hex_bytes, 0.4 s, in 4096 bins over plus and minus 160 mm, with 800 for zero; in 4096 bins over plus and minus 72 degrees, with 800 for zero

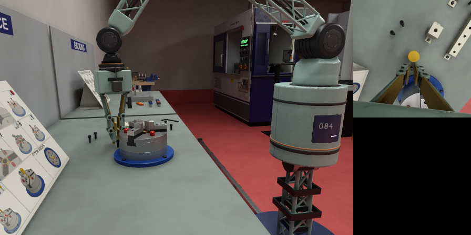R -230 260 865, 0 100 0, 88 0 48, 11. Camera 307, 0 22 98, 100 1 0

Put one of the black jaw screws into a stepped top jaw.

7FF7FE570800800800FFF
